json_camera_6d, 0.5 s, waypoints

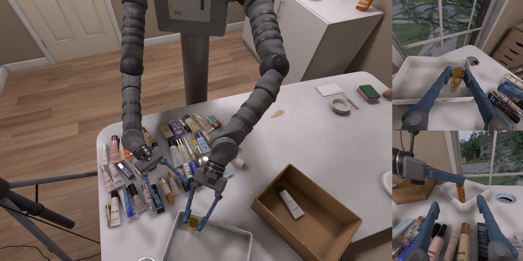R -83 214 736, 64 72 -28, -76 53 -37, 100. L -7 284 653, -37 93 -6, -90 -34 28, 31. Camera 818, -2 -59 -81
{"right": {"position": [-0.083, 0.214, 0.736], "rotation": [0.119, -0.450, -0.885, -0.759, 0.534, -0.373], "gripper": 0.100}, "left": {"position": [-0.007, 0.284, 0.653], "rotation": [-0.238, -0.153, -0.959, -0.897, -0.344, 0.277], "gripper": 0.031}}

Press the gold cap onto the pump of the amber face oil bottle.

{"right": {"position": [-0.083, 0.214, 0.736], "rotation": [0.126, -0.442, -0.888, -0.756, 0.536, -0.375], "gripper": 0.100}, "left": {"position": [-0.007, 0.291, 0.662], "rotation": [-0.239, -0.149, -0.960, -0.897, -0.344, 0.277], "gripper": 0.001}}
